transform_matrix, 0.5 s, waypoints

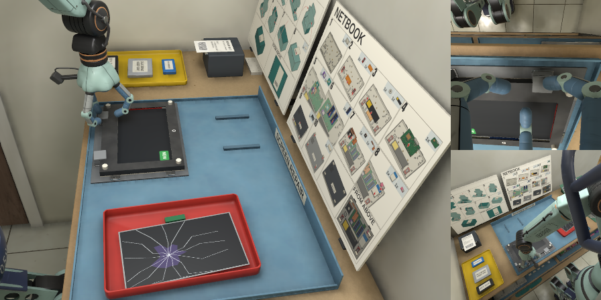R 284 248 39, 3 -5 -100, 59 81 -3, 47, tips 0 -30 133, 30 17 139, -26 15 133. Base. Camera 297 -645 662, 25 73 -64, 96 -28 6
matrix: -0.809 0.588 0.030 0.284 0.586 0.809 -0.053 0.248 -0.055 -0.025 -0.998 0.039; gripper: 0.047; thumb: 0.000 -0.030 0.133; index: 0.030 0.017 0.139; middle: -0.026 0.015 0.133
base: 0.000 0.000 0.000

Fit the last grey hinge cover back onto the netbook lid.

matrix: -0.809 0.587 0.036 0.282 0.586 0.809 -0.044 0.235 -0.055 -0.014 -0.998 0.041; gripper: 0.045; thumb: 0.000 -0.031 0.133; index: 0.026 0.015 0.133
